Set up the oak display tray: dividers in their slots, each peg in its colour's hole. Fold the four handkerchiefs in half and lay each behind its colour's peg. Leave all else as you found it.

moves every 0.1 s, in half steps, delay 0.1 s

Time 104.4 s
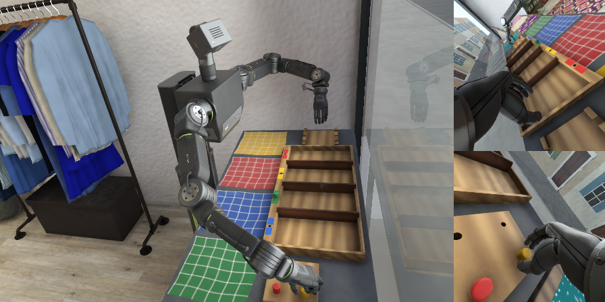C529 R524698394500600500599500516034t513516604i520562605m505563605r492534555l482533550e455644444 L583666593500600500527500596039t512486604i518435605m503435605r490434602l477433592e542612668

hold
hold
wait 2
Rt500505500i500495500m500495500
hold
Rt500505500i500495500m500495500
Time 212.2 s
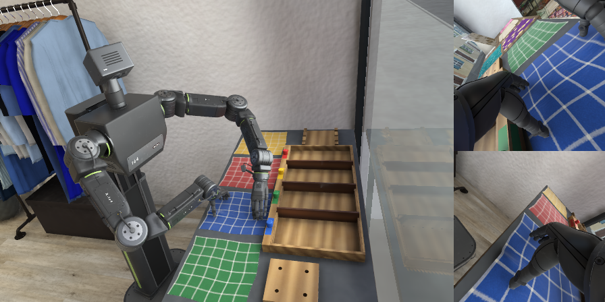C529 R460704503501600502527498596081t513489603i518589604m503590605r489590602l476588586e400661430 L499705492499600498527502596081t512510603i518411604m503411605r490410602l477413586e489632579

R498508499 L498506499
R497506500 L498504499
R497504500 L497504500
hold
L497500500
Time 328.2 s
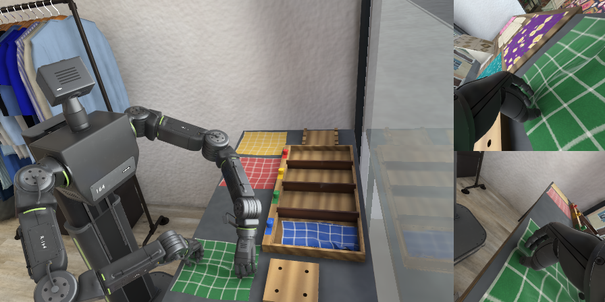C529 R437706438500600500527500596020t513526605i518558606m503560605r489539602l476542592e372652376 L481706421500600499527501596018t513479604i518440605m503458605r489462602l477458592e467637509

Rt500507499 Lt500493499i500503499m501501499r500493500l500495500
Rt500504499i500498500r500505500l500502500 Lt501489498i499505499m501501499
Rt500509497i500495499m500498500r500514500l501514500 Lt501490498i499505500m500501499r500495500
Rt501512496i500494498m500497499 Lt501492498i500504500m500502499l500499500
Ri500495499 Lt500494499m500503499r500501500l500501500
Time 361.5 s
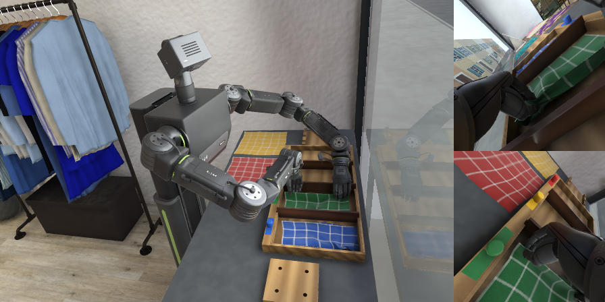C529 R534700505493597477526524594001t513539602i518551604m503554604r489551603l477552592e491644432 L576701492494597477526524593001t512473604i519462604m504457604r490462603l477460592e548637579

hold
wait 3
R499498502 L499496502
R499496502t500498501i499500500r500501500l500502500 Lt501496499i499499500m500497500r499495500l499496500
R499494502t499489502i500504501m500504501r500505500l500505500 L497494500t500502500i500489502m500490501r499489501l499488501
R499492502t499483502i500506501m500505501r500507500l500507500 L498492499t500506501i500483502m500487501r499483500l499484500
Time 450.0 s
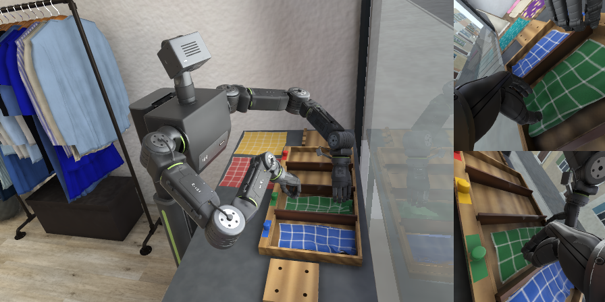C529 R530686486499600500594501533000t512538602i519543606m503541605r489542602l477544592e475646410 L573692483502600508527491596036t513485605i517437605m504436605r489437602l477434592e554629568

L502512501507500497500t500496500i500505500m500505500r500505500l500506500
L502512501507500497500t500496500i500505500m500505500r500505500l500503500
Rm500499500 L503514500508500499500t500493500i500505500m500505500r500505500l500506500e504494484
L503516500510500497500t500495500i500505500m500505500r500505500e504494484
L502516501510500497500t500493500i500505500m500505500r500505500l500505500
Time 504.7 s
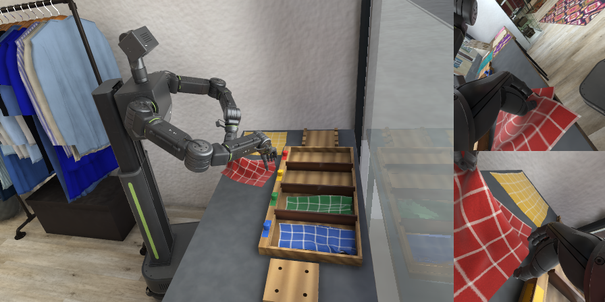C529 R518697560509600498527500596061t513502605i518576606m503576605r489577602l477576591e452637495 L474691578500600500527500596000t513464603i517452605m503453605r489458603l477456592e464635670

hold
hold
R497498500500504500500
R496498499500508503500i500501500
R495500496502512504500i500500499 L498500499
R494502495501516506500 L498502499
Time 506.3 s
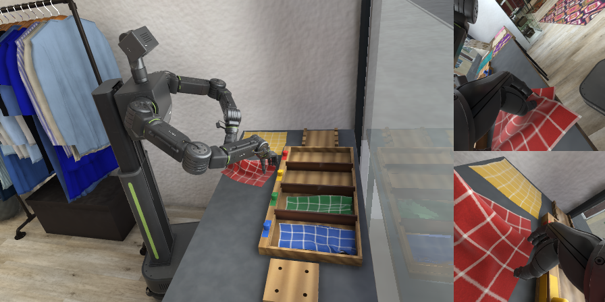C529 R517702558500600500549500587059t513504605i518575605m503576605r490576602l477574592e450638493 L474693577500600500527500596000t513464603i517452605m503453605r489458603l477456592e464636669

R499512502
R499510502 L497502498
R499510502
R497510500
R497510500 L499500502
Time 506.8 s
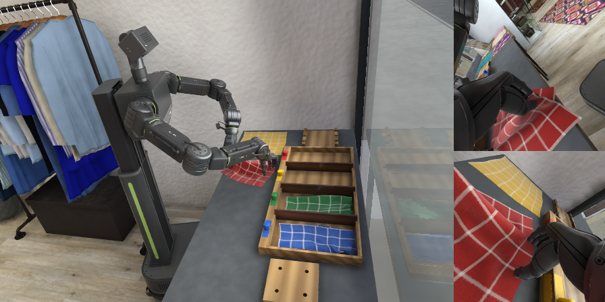C529 R517704558500600500549500587059t513504605i517575605m503576605r490576602l477574592e450640494 L474694577500600500527500596000t513464603i517452605m503453605r489458603l477456592e464636669

R497508500
R497506500
R497504500
R499504502
hold
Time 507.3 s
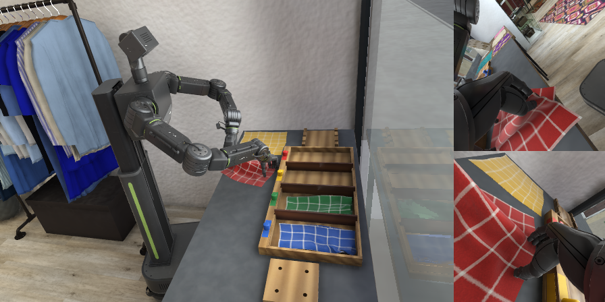C529 R517706558500600500549500587059t513504605i518575605m503576605r490576602l477574592e450640494 L474694577500600500527500596000t513464603i517452605m503453605r489458603l477456592e464637669

hold
Rm501500500
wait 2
Rt500502500i500499500m500499500r500496500l500499500
R499502502499498502500t500511500i500495500m500497500r500494500l500497500
R499502504t501523498i500489500m500494500l499498500
R501502506500496500500t502534493i500482498m500489499r500497500l499500499
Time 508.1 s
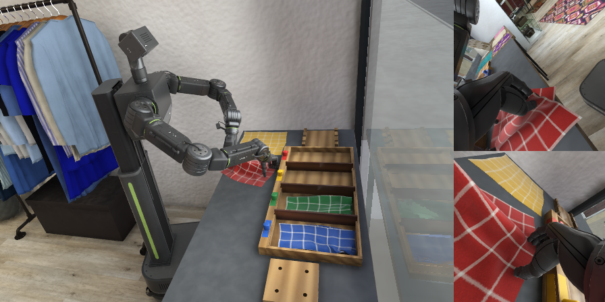C529 R517706558500600500549500587050t513510605i518571605m503573605r490571602l478569593e451640495 L474694577500600500527500596000t513464603i517452605m503453605r489458603l477456592e464637669

R501502506500496500500t502530493i500482498m500488499r500495500l499498499
R501502506t501516495i500486498m500490499r500493500l500493499
R499502504498496499500t500499500i500495499m500497500r499495500l500497499
R499500504t498486505i500503501m500500501l500500499
R500500503500496500500t498476506i500510502m500506502r500503500l499506499
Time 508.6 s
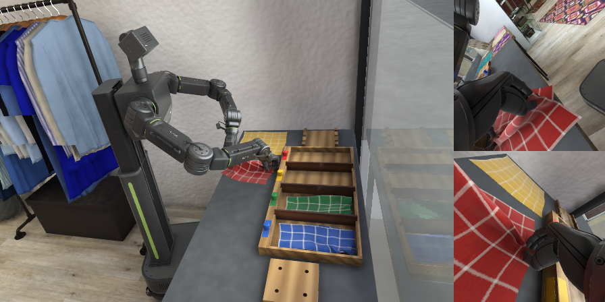C529 R518706559500600500547500588014t514533601i518557604m503561604r489564602l477564592e451641496 L474694577500600500527500596000t513464603i517452605m503453605r489458603l477456592e464637669

R501500506t499483504i500507502m500502502r500499500l500500499
R503502507500496500500t499489501i500509501m500504501r500501500l500501500
R503502507t500492500i500508500m500504500
Rt499493500i500508500
Rt499494500i500508500m500504501
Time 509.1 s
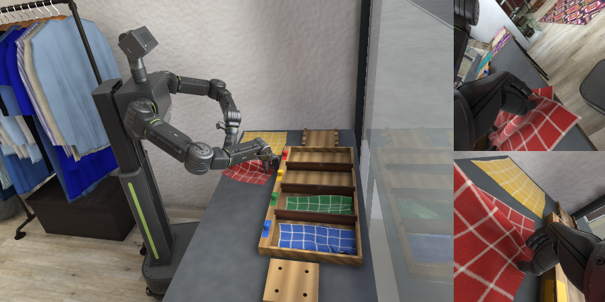C529 R518706560500600500545500589037t513515604i517564605m504565605r489565602l477567592e452641497 L474694577500600500527500596000t513464603i517452605m503453605r489458603l477456592e464637669

Rt499495500m500503501
hold
hold
Rt500505500i500498500m500500501r500496500l500496500
Rt501511499i500494500m500499500
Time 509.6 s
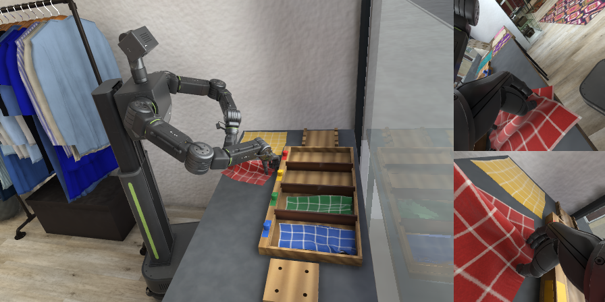C529 R518706560500600500545500589042t512512604i517569605m504565605r489565602l477566592e452641497 L474694577500600500527500596000t513464603i517452605m503453605r489458603l477456592e464637669

Rt501517498i500491500m500497500 Lt501492497i500507498
Rr500498500l500498500 L497496500t501488495i500509497m501504498
Rt500506500m500497500r500497500l500497500 L496492499r500501500
Rt500499501m500497500r500495500l500496500 L495488496t501487494i499510496m500505498
Rt500497501l500496500 L494486495
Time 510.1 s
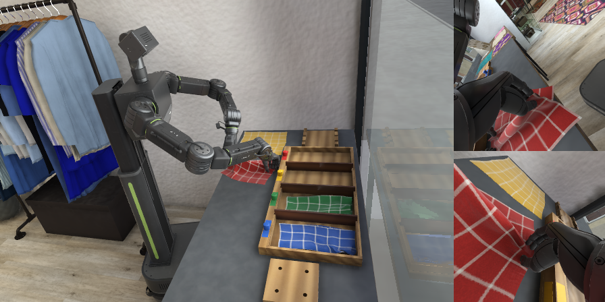C529 R519706560500600500545499589023t513526603i517564605m504561605r489559602l477560592e452641497 L474693577500600500527500596000t514464603i518453605m504454605r489458603l477456592e464636669

Rm500498500r500496500l500497500 L494486495
Rt500498500l500498500 L494486495l500501500
Rt500497500m499500500r500500501l500500499 L494486495
R497502500t499495501i500497500m500502501r500504500l500503500 L494486495
R498502503t499493501i500498500m500503501r500506500l500506500 L492486497
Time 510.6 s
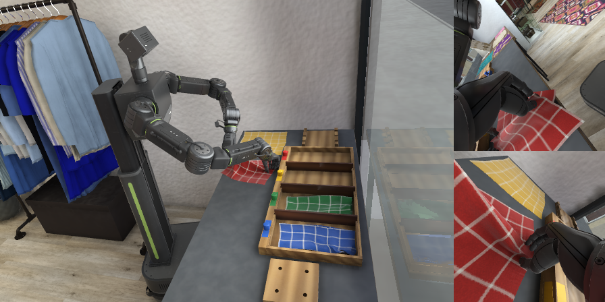C529 R519706560500600500545499589027t513522604i518564605m503559605r489557603l477558592e452641497 L473690576500600500527500596000t513465603i518453605m503454605r489458603l477457592e465635668

Rm500503500r500506500l500506500 L494488498
Ri500498500m500503500 L494488498
R499502502t500496500i500498500m500503500 L494488498
L494490498
Ri500498500
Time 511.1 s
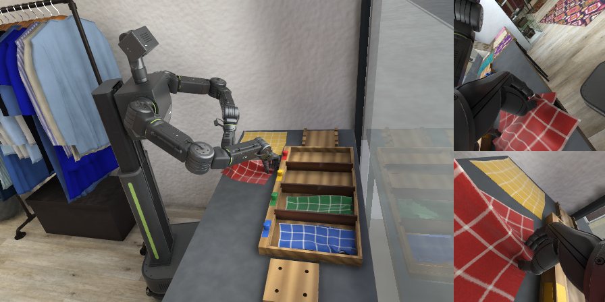C529 R519706561500600500545500589033t513517604i518563605m503563605r489563603l477564592e452641497 L472688575500600500527500596000t513464603i518453605m503454605r489458603l477457592e465634668

hold
Rm500499500
hold
Rt500499501
L497498500
Rt501500500r500497500l500497500
Rt501506499i500496499m500498500r500493500l500493500
Rt501511498i499494499m500497500 L497498500
Rt501511498i499494499
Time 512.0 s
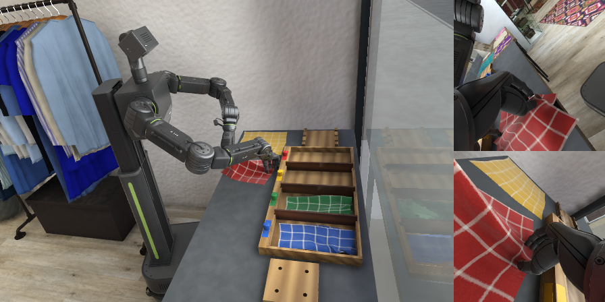C529 R519706561500600500545500589030t513518604i518560605m503561605r489558603l477560592e452641497 L472688575500600500527500596000t513464603i518453605m503454605r489458603l477457592e465634668

Rt500509498i499495499m500497499r500498500l500498500
R497502498t500505499i500495499m500497499r500497500l500497500
Rm500497500
Rt500503500r500498500
R497500498i500497500m500498500r500498500l500498500
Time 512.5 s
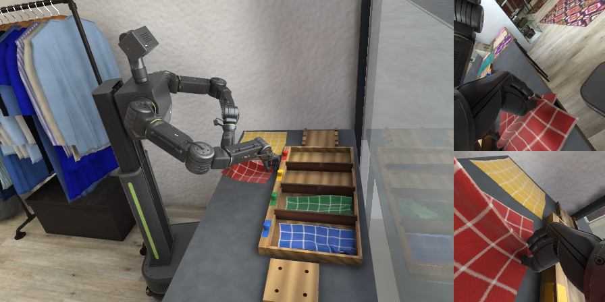C529 R519706561500600500545500589014t513529602i518554604m504556604r489553603l476555592e452641497 L472688575500600500527500596000t513464603i518453605m503454605r489458603l477457592e465634668

Rt500503500i500496500m500498500
R497500498m500498500r500498500l500498500
Rt500503499i500496499m500498500r500498500l501498500
Rt500503499i500496499m500497500r500497500l501497500
Ri500496499
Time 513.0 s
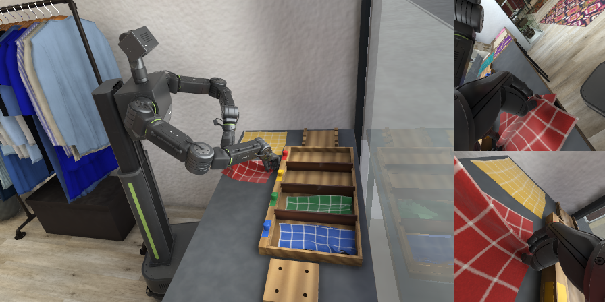C529 R518706560500600500545500589008t514532602i518551604m504554604r489551603l477552592e452641497 L472688575500600500527500596000t513464603i518453605m503454605r489458603l477457592e465634668

R497498500
Rt500502500m500499500l500499500
Ri500498500m500499500r500499500
Rl500499500
Rt500502499i500498500m500499500r500498500l500498500
R499496502i499498500m500498500
hold
Ri500498500
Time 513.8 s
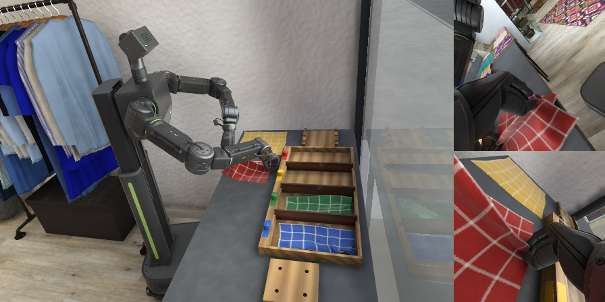C529 R518706560500600500545500589002t514534602i517548604m504550604r489547603l477548592e452641497 L472688575500600500527500596000t513464603i518453605m503454605r489458603l477457592e465634668

Rt500502500i500497499r500499500l500499500
Rt500503500
Rm500499500
Rr500499500l500499500
Rt500504499i500496499
Rm500499500r500499500l500499500
Rm500498500
Rr500499500l500499500
hold
Rt500505498i500495499m500498499 Lt501488495i499509497
R497494500500498500500t500506498r500499500 L497498500t501489496
R497486500 L494496501t501490496i500508497m501503498
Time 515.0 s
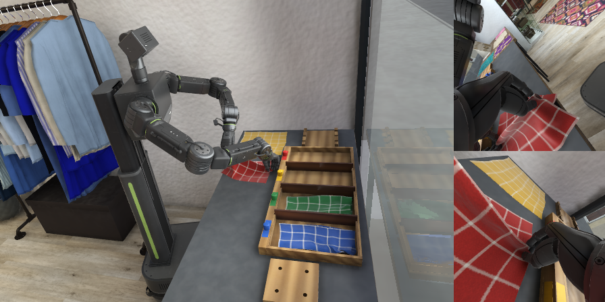C529 R518705560500600500545500589000t514534603i518547605m504548604r489544603l477545592e452641497 L472688575500600500527500596000t513465603i517453605m503454605r489458603l477457592e465634668

R497478500500496500500t500507498i499495498l500499500 L494492501
R497474500500494500500m500498500 L493490503t501491497m501503499
R499470502500494500500i499494498r500499500e508482499 L493490503e503490502
R499468502500494500500i500494498m500497499 L492490501
R499464502499494502500t500507497l500499500 L492488501i499507498
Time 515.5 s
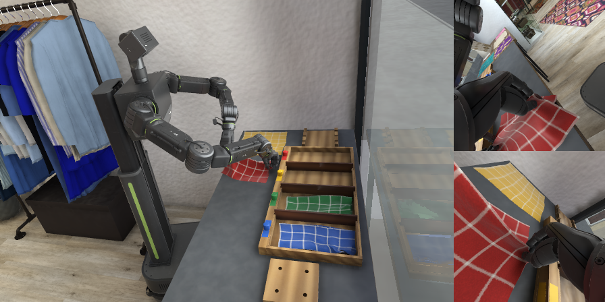C529 R518701560500600500542500591000t513535603i517547605m504548605r489543603l477544592e453638496 L471686575500600500527500596000t514465603i518453605m504454605r489458603l477457592e466633669

R497462500499492502500t500508497i500493498 L494486501r501501499
R499460502500492500500 L494484501
R499460502500492500500 L497484500r500501500l500501500
R500456503500494500500m500497499r500499500 L497482500
R500456503500494500500 L498482499
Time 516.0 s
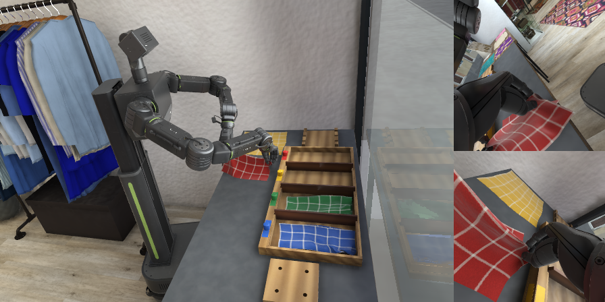C529 R518693560500600500537500593000t514534603i518547605m503547605r489542603l477544592e454635495 L470683575500600500527500596000t514465603i518453606m504454605r489459602l477458592e466631669

R500454503500494500500 L498480499
R500454503500492500500 L498480499
R502454501 L498478499
R502454501500494500500 L498478499
R502454501500494500500 L497476500
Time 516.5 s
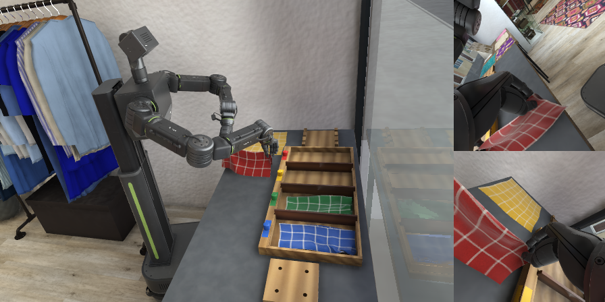C529 R519684561500600500533500594000t514534603i518547605m503547605r489542603l477544592e455632494 L471680575500600500527500596000t514465603i518453606m504454605r489459602l477458592e467630669

R502454501500494500500 L497474500
R500456500500494500500 L497472500
R500456500 L499472502
R500456500500496500500 L500470500
R500458500 L500470500
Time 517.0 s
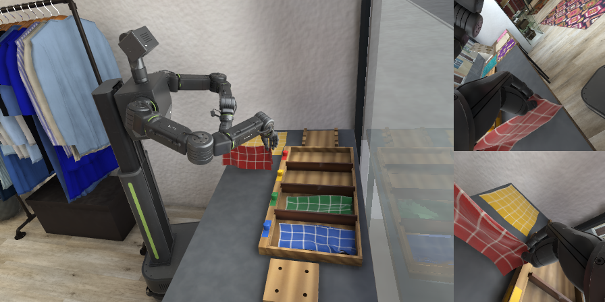C529 R520676561500600500530500596000t514534603i518547605m503547605r489542603l477544592e455628494 L471674575500600500527500596000t514465603i518453606m504454605r489459602l477458592e467627669

R500460500500496500500e509476501 L500468500
R499462502e507476500 L497468500
R499466502e509482504 L497470500
R499468502500498500500 L499472502
R499472502 L499474502
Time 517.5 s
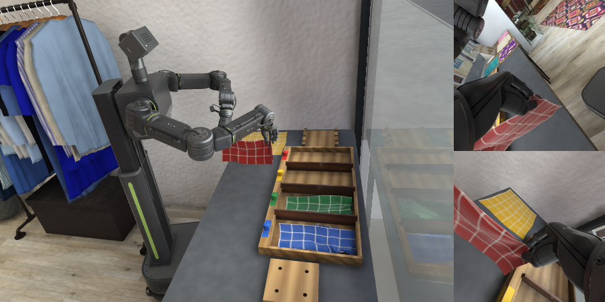C529 R520669561500600500528500596000t514534603i518547605m503547605r489542603l477544592e456624494 L471668574500600500527500596000t514465603i518453606m504454605r489459602l477458592e468624669

R499474502 L499476502
R499480502 L497482500
hold
hold
hold
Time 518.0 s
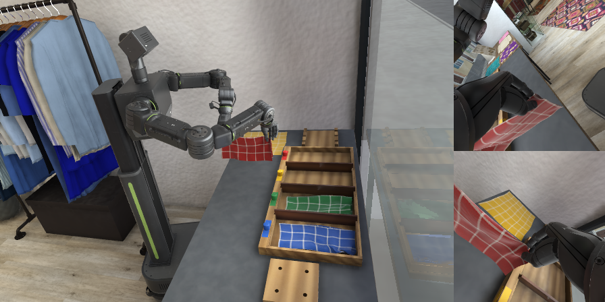C529 R520665561500600500527500596000t514534603i518547605m503547605r489542603l477544592e457623494 L471665574500600500527500596000t514465603i518453606m504454605r489459602l477458592e468623669

L499498502
hold
hold
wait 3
R496496495498498499500 L496498495
R494494488498498496500t500511496i499492497m500497499 L494496488t500489496i499509497m500504498
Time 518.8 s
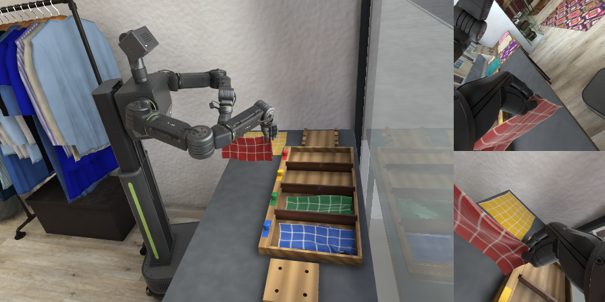C529 R520665561500600500527500596000t514534603i518547605m503547605r489542603l477544592e457623494 L471665574500600500527500596000t514465603i518453606m504454605r489459602l477458592e468623669

R492492480 L492492480t500488495
R490492476497500493500l500499500 L490490476m500505498
R488490472497500493500t501512496m500496499 L488490472t501488495r500501500e510490475
R488490472497500493500i500491497 L489490470498500499500i500509496
R488490472497500493500t501512495r500499500 L489490470
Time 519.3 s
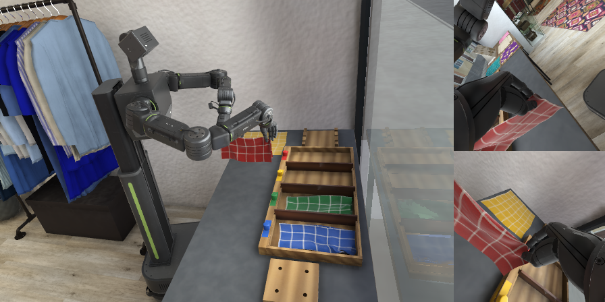C529 R519664556503600498527501596000t513535604i517547606m503547605r489542603l477543592e454622489 L470664570500600500527500596000t514465604i517453606m504455605r489460603l477458592e470621665

R488490472497500493500m501496498l500499500 L489490470
R489490475499500494500i499490496 L490492476
R491492479499500494500 L491492479
R495494486m500496498
hold
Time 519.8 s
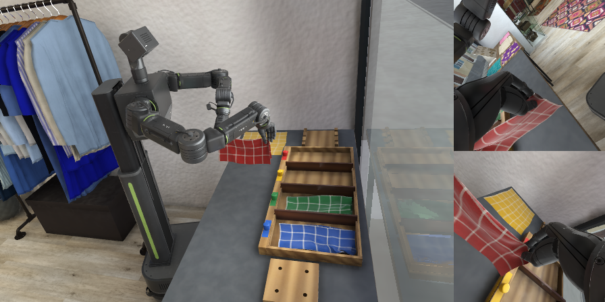C529 R517662551508600498527500596000t514534604i517547606m504546605r489541603l477542592e450622485 L468662565500600500527500596000t514465603i518453606m504454605r489460602l477458592e471621660

Rt501513495
hold
hold
hold
hold
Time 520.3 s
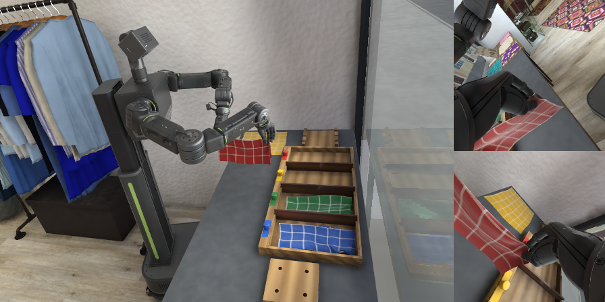C529 R518662550508600497527500596000t514535604i517547606m503546605r489541603l477542592e450622485 L468662564500600500527500596000t514465603i518453606m504454605r489460603l477458592e471621660

B503499500
B509497500
B517495500
B525493500
B533491500
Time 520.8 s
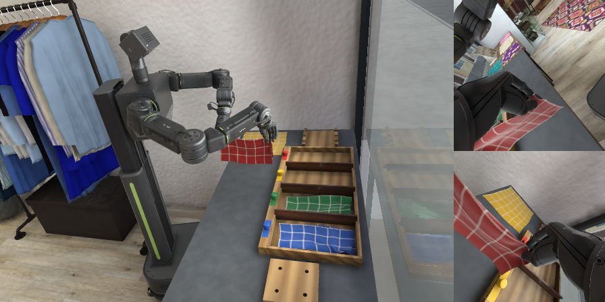C529 R522662549508600497527500596000t514535604i517547606m503546605r489541603l477542592e457622483 L473662563500600500527500596000t514465603i518453606m504454605r489460603l477458592e478621658

R500500500 B540489500
B545487500
B549485499
B552484499
B554484500
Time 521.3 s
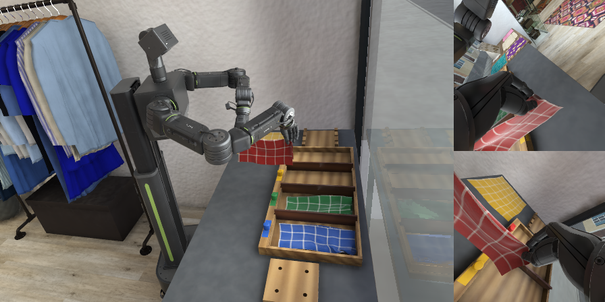C529 R545662541508600497527500596000t514535604i517547606m503546605r489541603l477542592e481622475 L496662555500600500527500596000t514465603i518453606m504454605r489460603l477458592e502621650

B555484500
B554485500
B552485500
B548486500
B544487500
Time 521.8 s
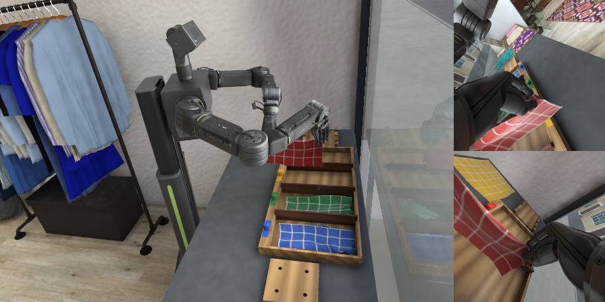C529 R574662532508600497527500596000t514535604i517547606m503546605r489541603l477542592e508622466 L525662546500600500527500596000t514465603i518453606m504454605r489460603l477458592e530621641

B538489499
B531491499
B523493500
B515496500
B507498500
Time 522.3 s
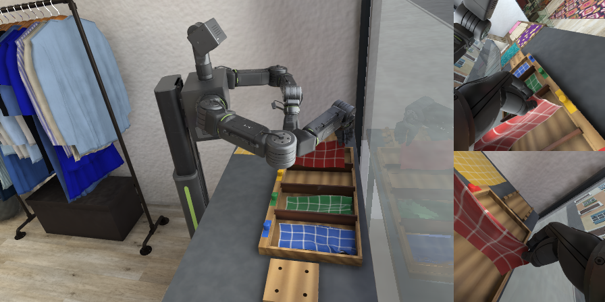C529 R591662526508600497527500596000t514535604i517547606m503546605r489541603l477542592e523622461 L542662541500600500527500596000t514465603i518453606m504454605r489460603l477458592e545620636

hold
hold
hold
hold
hold
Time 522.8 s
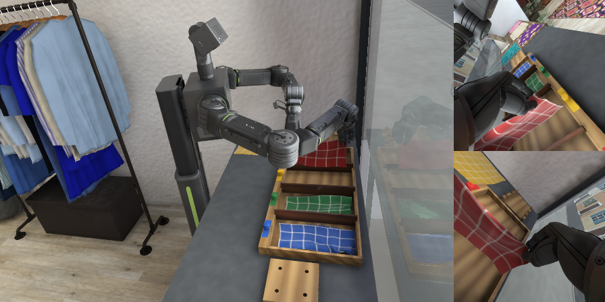C529 R591662526508600497527500596000t514535604i517547606m503546605r489541603l477542592e524622461 L542662540500600500527500596000t514465603i518453606m504454605r489460603l477458592e546621636

hold
hold
R498504503 L498504503
R499512504 L499512504
R503518507500500497500 L503520507
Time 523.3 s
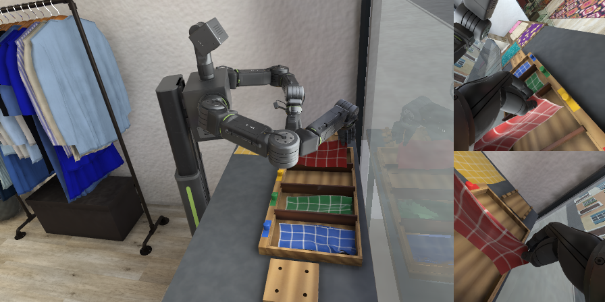C529 R591663526508600497527500596000t514535604i517547606m503546605r489541603l477542592e524622462 L542663540500600500527500596000t514465603i518453606m504454605r489460603l477458592e546621636

R503522510 L504522508
R502522511 L503524510
R503524512500500497500 L502524511
R505524514 L502524514
R506524516500500497500 L504524515
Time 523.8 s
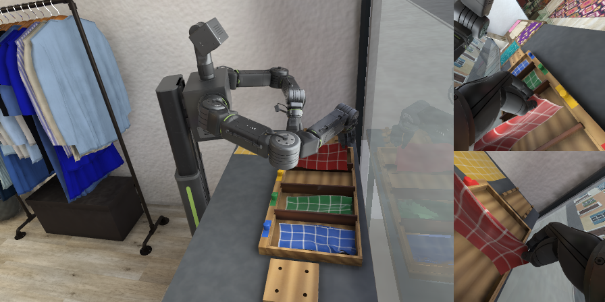C529 R593667528510600497527500596000t514535604i517547606m503546605r489541603l477542592e525624463 L543667542500600500527500596000t514465603i518453606m504454605r489460603l477458592e545624638

R504522518500500497500 L504522518
R505520521 L505520521
R504516525497500498500 L505516524499500502500
R505514528496502499500 L505514528497500500500
R505512534493502500500 L507512532494500501500
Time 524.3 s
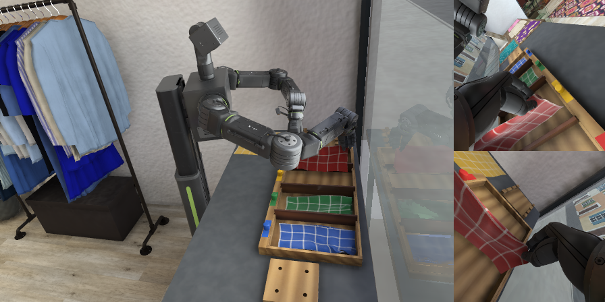C529 R594672532511599496527501596000t514535604i517547606m503546605r489541603l477542592e527626466 L545672545500600499527501596000t514465603i518453606m504454605r489460603l477458592e543626641

R507510535 L507512537493500503500
R509510539493500500500 L508510540493500503500
R508510540492500501500 L508510540493500503500
R508510540 L508512540493500503500
R509512539492502501500 L508514540493500503500
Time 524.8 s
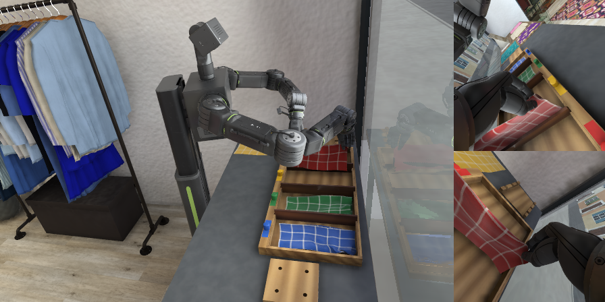C529 R596674538510599492527505596000t514535604i517547606m503546605r489541603l477542592e531627472 L546674552498600495527505596000t514465603i518453606m504454605r489460603l477458592e540629649

R509512539493502503500 L511516540493500503500
R508514540492502501500 L509516539493500503500
R509516539492500501500 L511516540492500501500
R507518537492500501500e523496544 L509518539492500501500e477508535
R507518537492500501500 L507520537492500501500
